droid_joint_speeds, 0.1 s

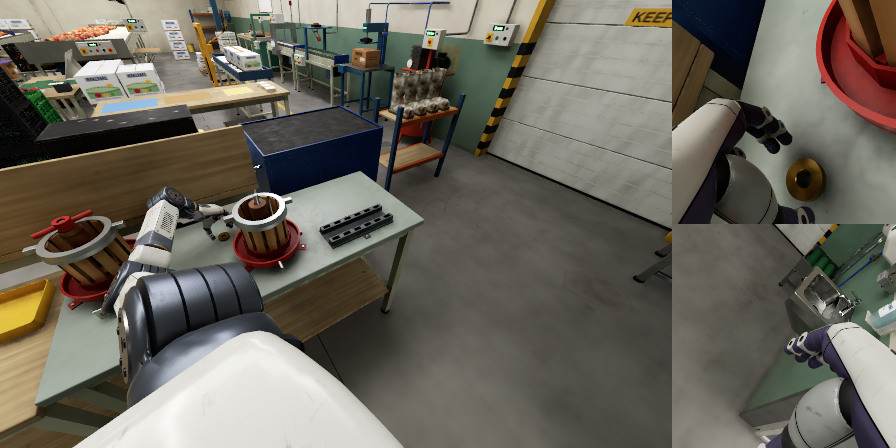R joints 112 67 -60 90 -96 106 -159, 491 -426 548, 0 0 -100, 100 0 0, 96, tips 15 -12 123, 21 106 124, 4 106 125, -13 107 122, -28 104 102. L joints -28 50 66 53 74 -66 -54, 187 823 37, 0 0 -100, -94 -35 0, 60, tips 15 -9 125, 23 -84 126, 6 -84 126, -10 -40 66, -21 -39 60. Torso joints 731. Head 50 43. Camera 104 63 649, 48 56 -68, 76 -65 0

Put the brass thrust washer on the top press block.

[0.00, 0.00, 0.00, 0.00, 0.00, 0.00, 0.00, 0.00, 0.000, 0.000, 0.000, 0.000, 0.000, 0.000, 0.000, 0.000, 0.000, 0.000, 0.000, 0.000, 0.000, 0.000, 0.000, 0.06, -0.04, -0.05, -0.08, 0.00, 0.06, -0.09, 0.45, 0.000, 0.000, 0.000, 0.000, 0.000, 0.000, 0.000, 0.000, 0.000, 0.000, 0.000, 0.000, 0.000, 0.000, 0.000, 0.000, 0.00, 0.00]
